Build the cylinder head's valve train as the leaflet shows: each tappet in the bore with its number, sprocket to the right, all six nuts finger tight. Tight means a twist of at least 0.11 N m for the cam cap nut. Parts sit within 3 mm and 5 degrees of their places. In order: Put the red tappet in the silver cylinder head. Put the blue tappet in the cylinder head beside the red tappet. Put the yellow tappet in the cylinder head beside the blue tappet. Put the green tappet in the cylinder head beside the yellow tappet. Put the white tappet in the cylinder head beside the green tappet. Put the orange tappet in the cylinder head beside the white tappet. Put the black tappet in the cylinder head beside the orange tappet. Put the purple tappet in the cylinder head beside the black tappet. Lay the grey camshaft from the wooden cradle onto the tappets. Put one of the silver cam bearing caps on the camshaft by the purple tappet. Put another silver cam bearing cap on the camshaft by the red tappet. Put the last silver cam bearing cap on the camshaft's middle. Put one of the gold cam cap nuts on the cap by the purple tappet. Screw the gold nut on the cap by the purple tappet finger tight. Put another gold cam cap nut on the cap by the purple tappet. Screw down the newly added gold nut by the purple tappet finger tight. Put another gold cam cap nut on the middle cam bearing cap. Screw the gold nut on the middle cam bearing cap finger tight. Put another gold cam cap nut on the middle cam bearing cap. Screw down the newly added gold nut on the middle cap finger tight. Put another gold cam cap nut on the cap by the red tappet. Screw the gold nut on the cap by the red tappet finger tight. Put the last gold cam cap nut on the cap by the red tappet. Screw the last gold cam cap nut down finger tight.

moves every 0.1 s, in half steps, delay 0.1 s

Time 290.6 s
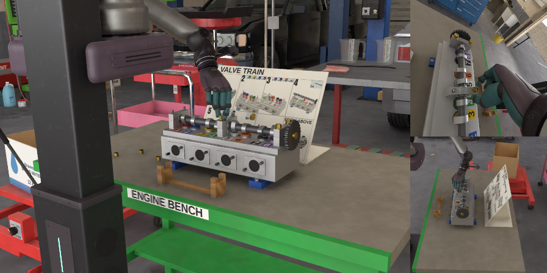C515 R513578596499600500546500411013t515527624i515567626m506544574r490540566l478539559e425477612

hold
hold
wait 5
R500498496500502500500t500505500i500494500
R500498496500504500500
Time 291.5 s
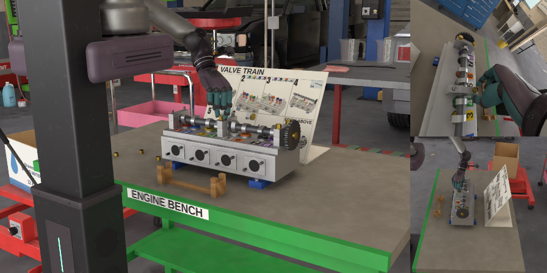C515 R513578596500600500550500414013t515527624i515567626m506544574r490540566l478539559e423476612

R500498496500508500500t500505500i501494500
R501500498500512500500t500504500i501494500
R501500498500520500500t500504500i501494500
R501500498500530500500t500504500i500499500
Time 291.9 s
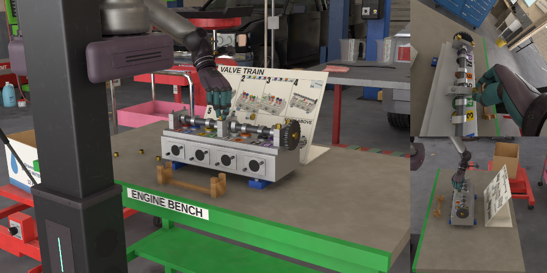C515 R513577596500600500547500412005t515533624i516561626m506544574r490540566l478539559e424477612

R501500498500544500500t501503499i501495498l501500500
R501500498500560500500t501508497i501490496m500500498r500500498l501500499
R501500498502586501500t502512495i503484494m500500497r500500497l501500497
R501500498502610501500t502514495i502484494e595518525
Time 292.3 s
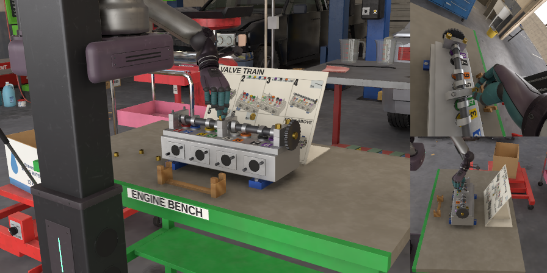C515 R513578596500600499526499404002t514534624i516559626m506544574r490540566l479539559e428479614

R501500498502632501500t502513496m500500497r500500497
R501498498500642500500m500500497r500500497l501500498
R501498498502648501500m500500497l501501498
R501498498502650501500t503513496m500500497r500500497l500501498
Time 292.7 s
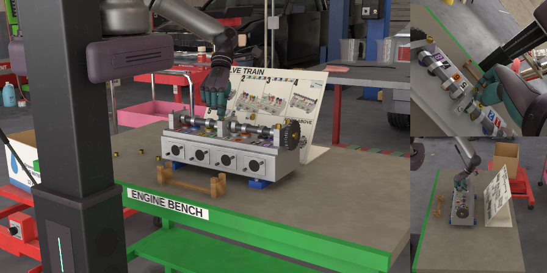C515 R513578596501600500459500409001t514535624i516558625m507544570r490540562l479539556e446481617

R501498498502652501500m500500497l500500498
R501498498501652503500m500500497r500501497l500500498e609480487
R501498498502650501500
R499498497502650501500t503513496i502486495m500500497r500501498l500501498
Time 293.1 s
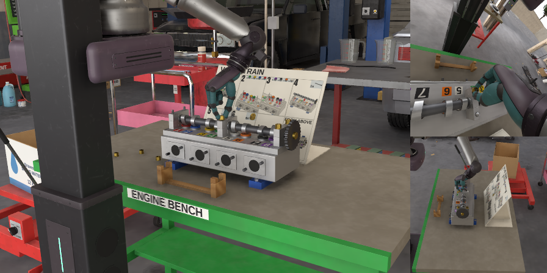C515 R513578596501600499404500471002t514535624i516558625m507544566r490540559l479540553e466478617

R499498497503650499500
R500498496503652499500m500501498r500501498e549454477
R502500496503652499500
R499500497502650501500e515452483
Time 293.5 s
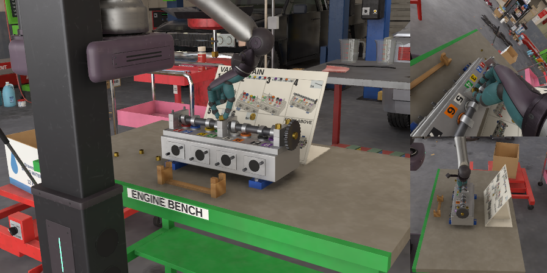C515 R513578596500600499415501553002t514534624i516558625m507545563r490541557l478541551e477472614

R499498497502650501500r499502499l500501499
R499498497500650500500e479448488
R500498496500650500500
R500498496500650500500e435446497
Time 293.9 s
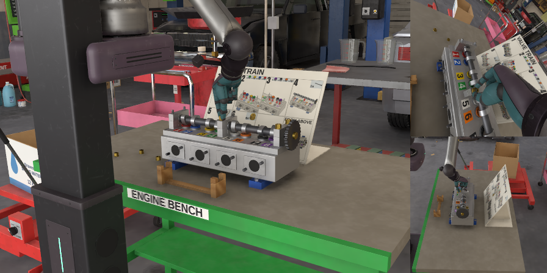C515 R513578596499600500486500599002t515534624i516557625m507545563r490543556l478542551e478463611

R500498496499648497500
R498498495499648497500
R498498495499642497500e380456494
R498500495500634500500
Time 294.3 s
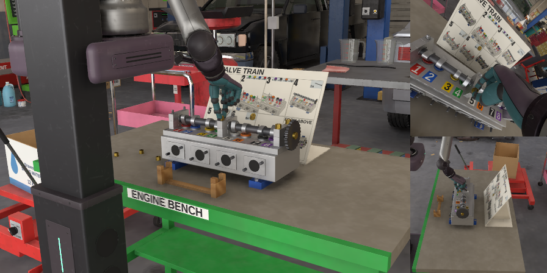C515 R513578596500600500565500576003t515533624i516557625m507545563r490543556l478542550e466454610

R497500496500624500500
R497500496500616500500
R497500496498610499500
R496500498500608500500
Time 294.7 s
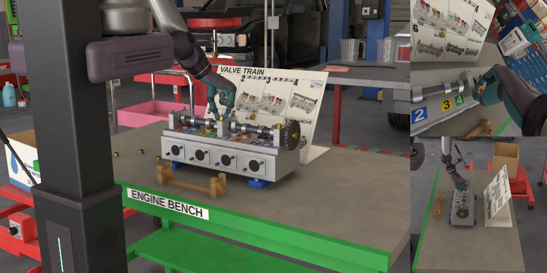C515 R513578595500600500599500512003t516533624i516557625m507545563r490543556l478542550e447450609

R496500500500612500500i502489496e360600500
R497500501500618500500
R498500499499630502500t502516495i502488496
R498500499499640502500
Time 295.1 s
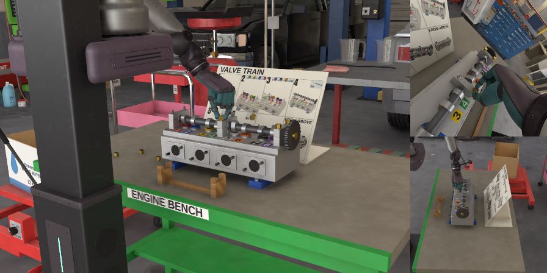C515 R513578595500600501587500451003t515534624i516557625m507545563r490543556l478542550e425464609

R498500499499646502500
R499500497497648501500
R501500498497644501500t503513496i503485495
R501500498499636502500e625518526
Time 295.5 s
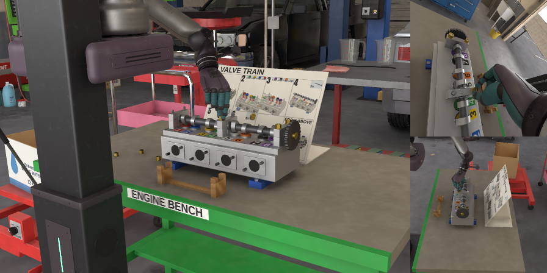C515 R513578596501600501524501403002t515535624i516559626m507545563r490543556l478542550e431476614

R502500496501616503500
R502500496501590503500
R502500496501556503500
hold
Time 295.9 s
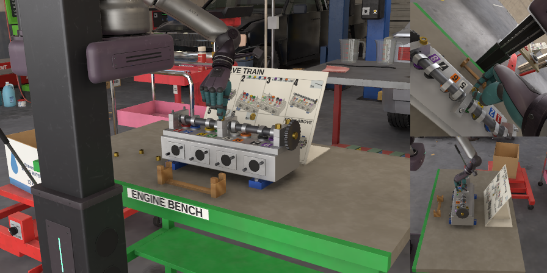C515 R513578596501600500456500410002t515535624i518558626m507545563r490543556l478542550e448478617

hold
hold
hold
R502500496500496500500t502507498i500493498
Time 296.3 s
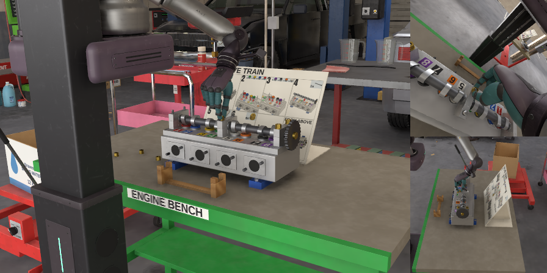C515 R513578596500600500446500416002t515535624i518558626m507545563r490543556l478542550e452477617

R502500496500490500500t501500500i500499500
R502498496500476500500t500498500i500502500e473508500
R500496496500456500500t500496500i500504500
R499496497500422500500t500493500i499508499m500499503r500499502l500499501
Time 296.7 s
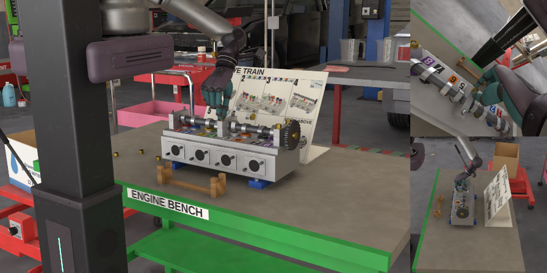C515 R513578596500600500452500412005t515533624i517560626m507545563r490543556l478542550e451477617

R499494497500390500500m500499506r501496504l501498505
R499496497500366500500t500497500i498504499r500499505l500498504
R499496497500352500500m500500506r500499503l501498506e375476465
R499498497500348500500m500499505r500501505
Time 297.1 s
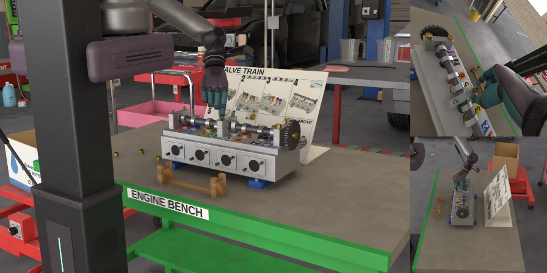C515 R513577596500600500511500401013t515527624i516567625m507544569r490541560l478540554e437476616

R501496498500346500500m500500502l501500504
R502496496501352498500m499500502l500500502
R503498495499358497500m499500502r500500502l500500502
R501498494499362497500
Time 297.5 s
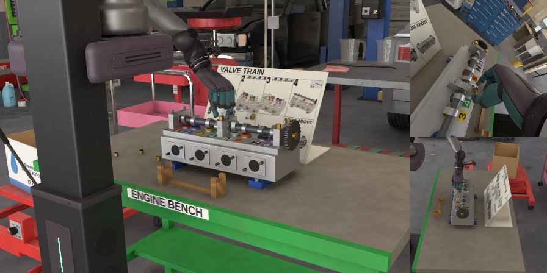C515 R513577596499600500583501444013t515527624i515567625m506544572r490541564l478539559e424467610

R500498496499364497500e659394494
R500496500501362498500m500500501r500499501
R496496503504358500500
R493498505505352503500e667496496
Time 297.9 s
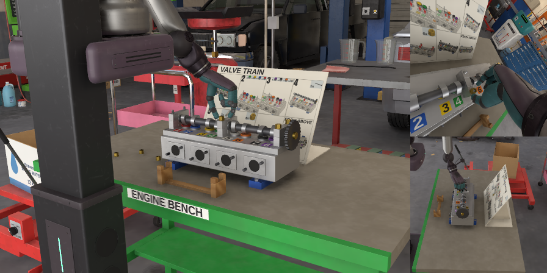C515 R514577595501600498598500518013t515527624i515567625m506543574r490541566l478539560e445450609

R490498502504348504500e649522496
R491500500503348504500e629536497
R494500495502348505500e611544497
R496500494502348505500e588548499
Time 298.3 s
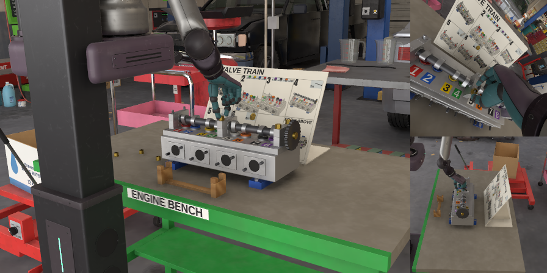C515 R513577596502600499551500586013t515527624i515567625m506543574r490540566l478539560e470451608

R497502492500346504500
R498504490501346503500e543556508
R500504491501346503500e522558513
R500504491499346502500e502558519
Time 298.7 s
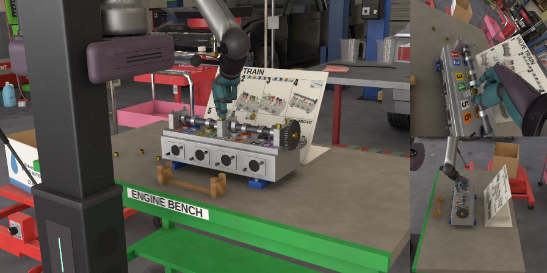C515 R513578596501600500466500594013t515527624i515567625m506543574r490540566l478539560e481459609

R502502492499346502500e485554522
R501500494499348502500e469546522
R502498496499352502500
R504498497497368501500
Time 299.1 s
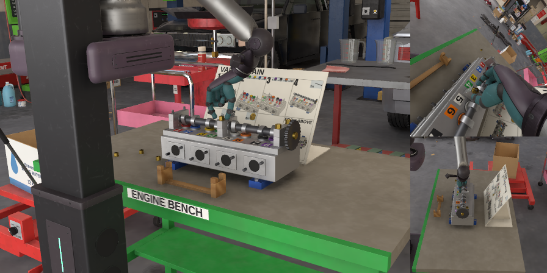C515 R512578596501600501406500535013t515527624i515567625m506543574r490540566l478539560e479468612

R504498497497390501500
R504500497497424501500
R501500498
R501500498500484500500
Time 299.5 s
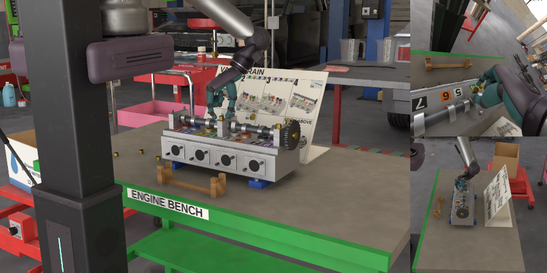C515 R513578596500600500403500476013t515527624i515567625m506543574r490540566l478539560e472472615

hold
hold
hold
R499498497500502500500t500505500i500496500
R500498496500504500500
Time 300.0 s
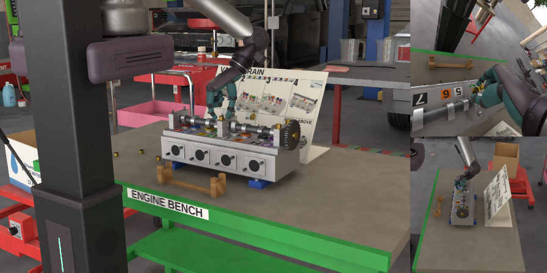C515 R513578596500600500404500472012t515528624i515567625m506543574r490540566l478539560e470472615

R500498496500508500500
R502500496500512500500t500504500i500496500
R501500498500520500500t500504500i500496500
R501500498500530500500t500504500i500496500e514502498
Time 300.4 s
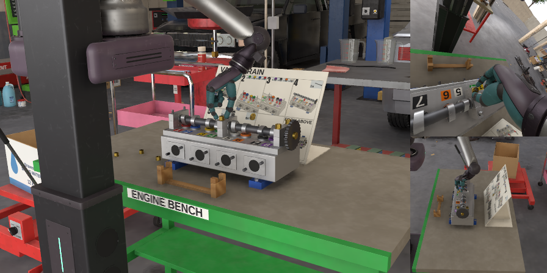C515 R513578596500600500403500477005t515533624i516562625m506543574r490540566l478539560e471472615

R499500497500544500500t500499500i500496500
R500500496500560500500t500501499i500499500
R500500496502588501500t501507498i501495499m500500499l501500499
R499498497502614501500t502514496i502491497m500500497r500500497l501500497
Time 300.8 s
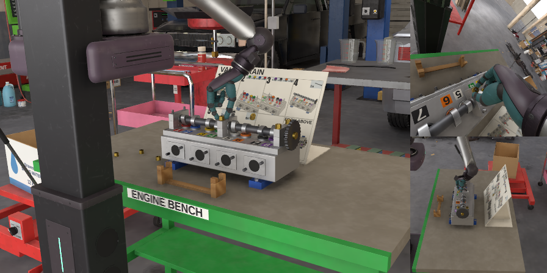C515 R513578596500600499400500503004t514533624i516560626m506543574r490540566l478539560e474472614

R500498496502634501500t502517495i502488495e545464477
R499498497500646500500t503516495m500500497r500500497
R499498497500650500500i501488495m500500497r500500497l501500497
R499496497500654500500t504515495i502488496m500500497e504450482
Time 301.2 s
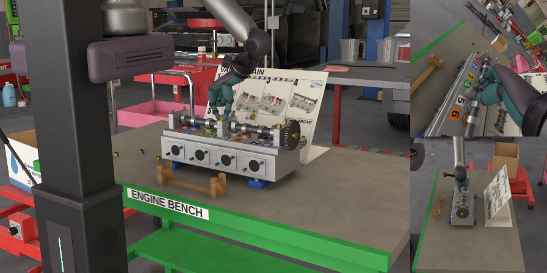C515 R513578596500600500429500570001t513535624i516559625m506544571r490540563l479539557e481466611

R499496497501654498500m500500497r500500497
R499496497501654498500m500500497r500500497l500500498e469450491
R499498497501654498500
R499498497500654500500m500500497r500501497l500501498e424452500
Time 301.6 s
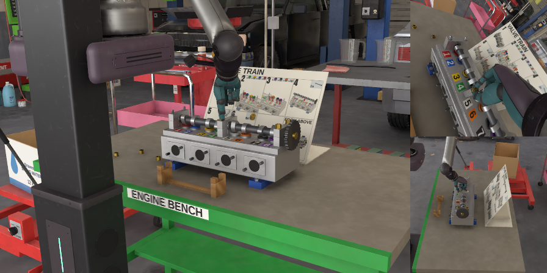C515 R513578596500600500509500600001t514534624i517558625m506544567r491540559l479539554e481458608

R499496497500650500500
R499496497501646498500i501489496m500500497l500501499
R497496496501634498500e373472504
R497498496501620498500t503516495m500501498r499501499l500501499
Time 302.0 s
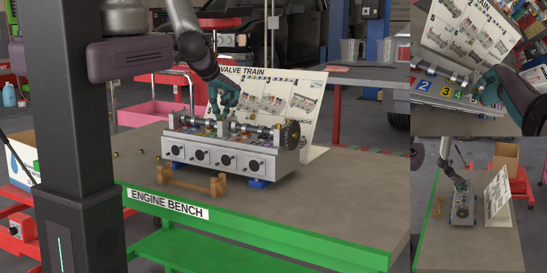C515 R513578596500600500580500559002t515534624i516558625m506544564r491541557l479540552e468451608

R497498496500606500500
R497498496500596500500
R499498497500590500500
R498498499500586500500r500502499l500501499
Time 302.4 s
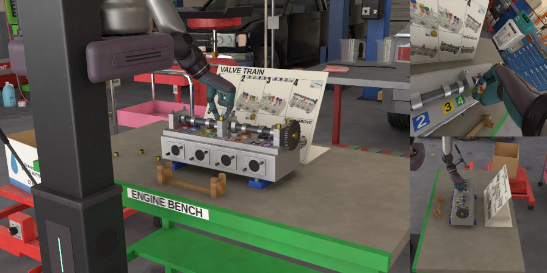C515 R513578595500600500600500502002t516534625i516558625m506545563r490542556l479541551e449450609

R497498501500580500500
R497496501500570500500e384592496
R497496501500546500500
hold
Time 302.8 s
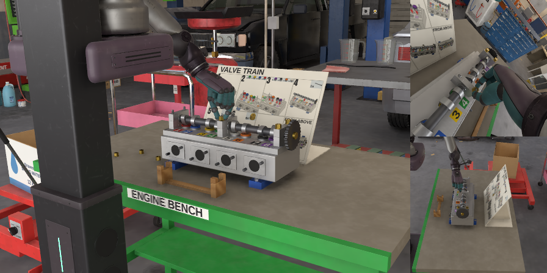C515 R513578596500600501591500459002t516535624i516559625m506545563r490543556l478542550e426462609

R501498498498508499500
hold
hold
hold
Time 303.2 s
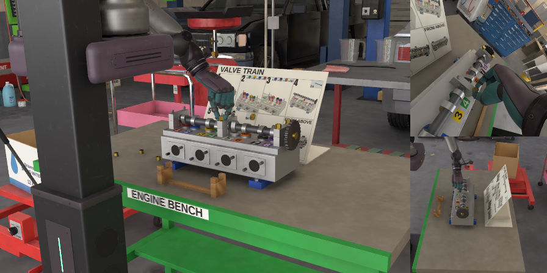C515 R513578596501600500588499453001t515536624i516559625m506545563r490543556l478542550e422467609

R500498496502528501500t504522491i504479491r500500501l500500501
R500498496502558501500t505530486i506471486
R500498496500580500500t505531485i505471485
R499498497500588500500
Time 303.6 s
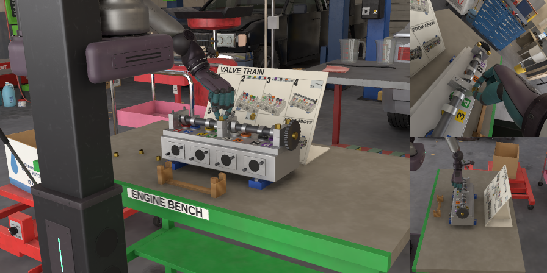C515 R513578595500600500579500438001t515536624i518559625m506545563r490543557l478542551e420470609

R497498496499584502500r500500499
R497498496499578502500
R497498496499568502500
R497498496500560500500
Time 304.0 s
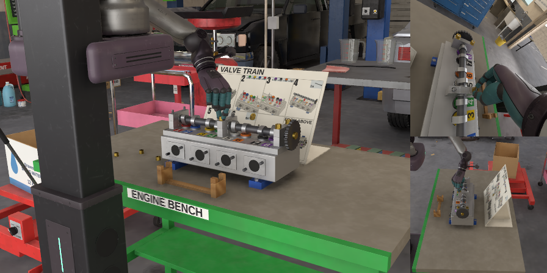C515 R513578596500600500542500409001t514536624i516559625m506545563r490543556l478542551e423478612

R497498496500552500500
R497498496500544500500
R497498496501536503500
R497498496501528503500
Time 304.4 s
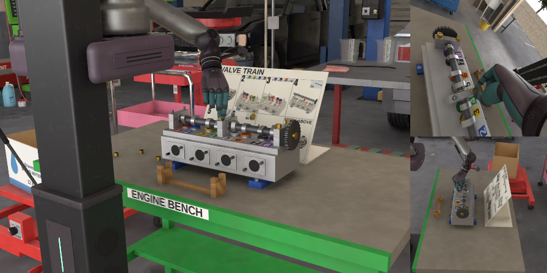C515 R513578596501600499514499401001t512536624i516558625m506545563r490543556l478542551e430480614

R496498496501524503500t510531485i506472486l501500499
R495498497501520503500
R495498497502518501500e512506504
R495498497500514500500
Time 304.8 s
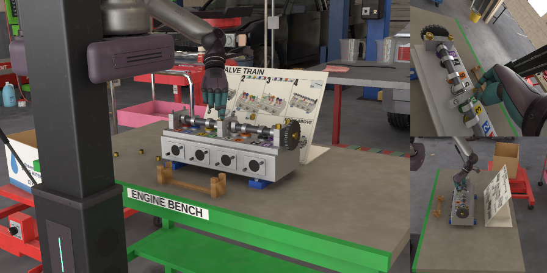C515 R513578596500600500500500400001t511536624i516558625m506545563r490543556l478542551e435480615

R495498497500512500500
R495498497499512502500t512532485
R495498497501510503500
R496498498501508503500
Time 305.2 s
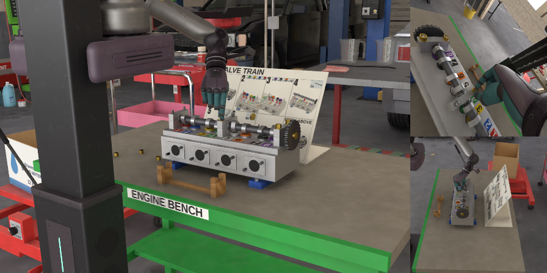C515 R513578596501600499493499400001t511536624i516558625m506545563r490543556l478542551e436481616

R496498498502508501500
hold
R495498497502506501500
R495498497502506501500
